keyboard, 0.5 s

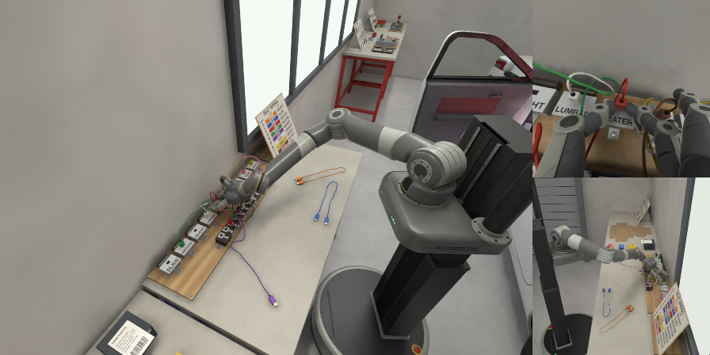R -221 872 863, -69 65 31, 32 -10 94, 12, tips 0 -20 176, 30 94 176, 0 15 178, -30 94 177. Base. Camera 951, 0 65 76, 100 1 0

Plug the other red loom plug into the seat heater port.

> f3 q1 x12 thumb 0 5 -2 middle 0 -7 -4
